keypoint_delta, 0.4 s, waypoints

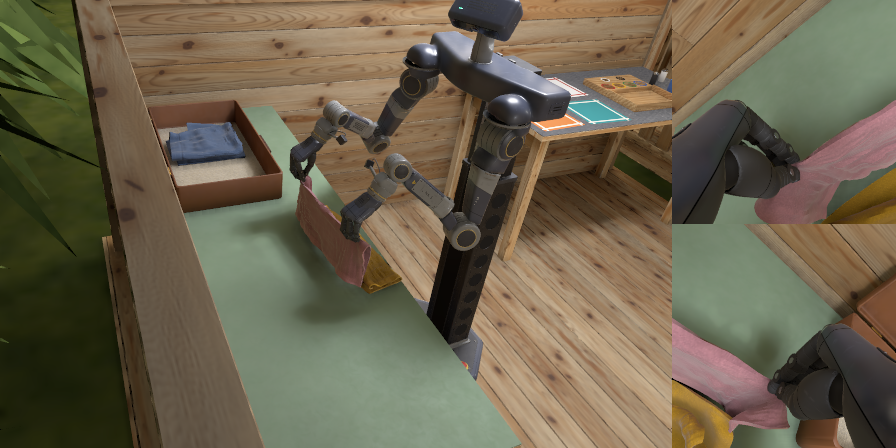R -26 983 1648, 0 100 1, -89 1 -45, 0, tips 14 48 122, 22 47 124, 3 52 126, -12 47 122, -28 49 109. L 128 977 1342, 0 100 0, 89 0 45, 0, tips 15 -38 125, 22 -52 126, 6 -51 126, -12 -47 121, -28 -49 110. Base. Camera 1165, 5 58 82, 100 -9 0

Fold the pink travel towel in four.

R498520500511499503511501503t508536475i495477486m503485492r500501500l500501500 L489524494511499505511501505t507451469i496529485m499513493r500500500l500500500
